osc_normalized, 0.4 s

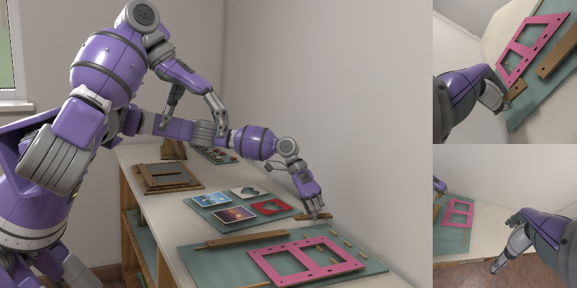R 425 -258 447, 0 0 -100, 100 0 0, 96, tips 15 -12 123, 21 106 124, 4 106 125, -13 107 122. L 722 208 72, 33 11 -94, -37 93 -3, 11, tips 15 -27 125, 15 -63 126, 7 -44 73, -10 -40 65. Base. Camera 586 -1061 661, -13 95 -29, 99 15 4

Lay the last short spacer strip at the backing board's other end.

[0.000, 0.000, 0.000, 0.000, 0.000, 0.000, -1.00, 0.000, 0.000, 0.000, 0.000, 0.000, 0.000, 0.000, 0.000, 0.000, 0.000, 0.000, 0.000, -0.061, -0.006, 0.000, 0.000, 0.000, -0.041, 0.83, 0.000, 0.000, 0.000, 0.000, 0.000, 0.000, 0.000, 0.000, 0.000, 0.000, 0.000, 0.000, 0.000, 0.000, 0.000]
